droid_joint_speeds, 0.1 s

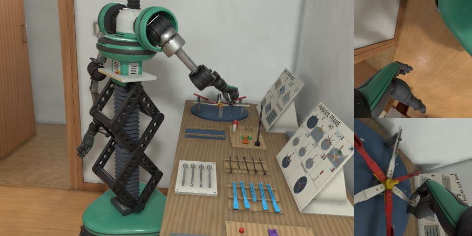R joints 38 27 -59 79 -3 -57 35, 584 -163 825, 23 -41 -88, 95 30 11, 5, tips 15 32 124, 16 59 126, 7 45 63, -10 43 56, -22 42 51. L joints -21 13 -3 31 3 -36 32, -163 356 489, -84 -16 -51, -37 -53 76, 96, tips 15 12 123, 21 -106 124, 4 -106 125, -13 -107 122, -28 -104 102. Torso joints 349. Base. Camera -861 -1580 1426, 56 76 -33, 81 -58 4

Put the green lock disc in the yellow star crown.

[0.00, 0.00, 0.00, 0.00, 0.00, 0.00, 0.00, 0.92, 0.000, 0.000, 0.000, 0.000, 0.000, 0.000, 0.000, 0.002, 0.028, 0.000, -0.007, 0.019, -0.004, -0.003, 0.022, 0.00, 0.00, 0.00, 0.00, 0.00, 0.00, 0.00, 0.00, 0.000, 0.000, 0.000, 0.000, 0.000, 0.000, 0.000, 0.000, 0.000, 0.000, 0.000, 0.000, 0.000, 0.000, 0.000, 0.000, 0.000, 0.000, 0.00]
